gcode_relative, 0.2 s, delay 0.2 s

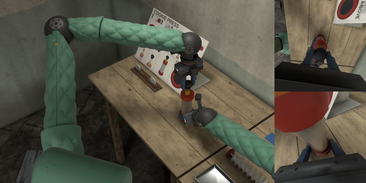R 685 357 27, 15 75 -64, 98 -19 -1, 60. L 686 363 210, 0 0 -100, 100 -8 0, 40. Base. Camera 34 -368 1117, 35 63 -69, 84 -54 -7

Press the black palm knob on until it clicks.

T1 G91 G1 X0.3 Y-0.3 Z0.7 A0.1 B-0.2 C0.0 S86.3
T2 G91 G1 X0.5 Y-0.2 Z-0.5 A-0.1 B-0.2 C0.0 S62.3
